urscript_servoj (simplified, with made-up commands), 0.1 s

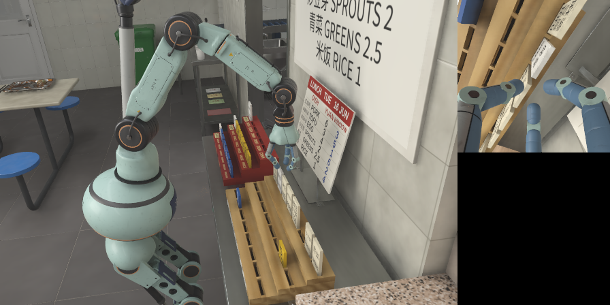R joints 17 19 102 4 51 -19, 447 -137 189, 0 1 -100, 100 0 0, 28, tips 0 -22 146, 19 11 146, -19 11 146. Torso joints 265. Base. Camera 170 -1198 815, 8 88 -46, 99 -12 -6
servoj([0.2996, 0.3238, 1.7810, 0.0659, 0.8969, -0.3395])
rq_move(204)
set_thumb([0.000, -0.022, 0.146])
set_index([0.019, 0.011, 0.146])
set_middle([-0.019, 0.011, 0.146])
set_torso([0.265])
set_base([0.000, 0.000, 0.0000])

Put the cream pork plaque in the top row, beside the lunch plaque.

servoj([0.3994, 0.3732, 1.7179, 0.0730, 0.9129, -0.4412])
rq_move(205)
set_middle([-0.020, 0.011, 0.146])
